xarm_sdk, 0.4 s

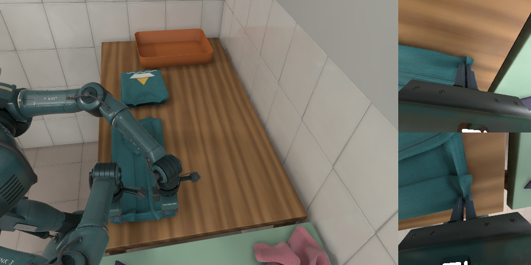R 369 -76 18, 0 0 -100, -1 -100 0, 7. L 523 -79 17, -1 0 -100, -1 -100 0, 2. Base. Camera 469 -584 869, 18 69 -70, 98 -19 6
right.set_servo_cartesian([369.5, -75.9, 17.8, -179.8, -0.3, -0.5])
right.set_gripper_position(50)
left.set_servo_cartesian([523.2, -78.8, 17.4, -179.8, 0.4, -0.5])
left.set_gripper_position(16)
base.move(0.0, 0.0, 0.0)

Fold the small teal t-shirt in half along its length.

right.set_servo_cartesian([369.0, -71.9, 36.5, -179.8, -0.1, -0.5])
right.set_gripper_position(55)
left.set_servo_cartesian([523.6, -73.7, 37.2, -179.7, 0.6, -0.5])
left.set_gripper_position(0)
base.move(0.1, 0.2, 0.0)
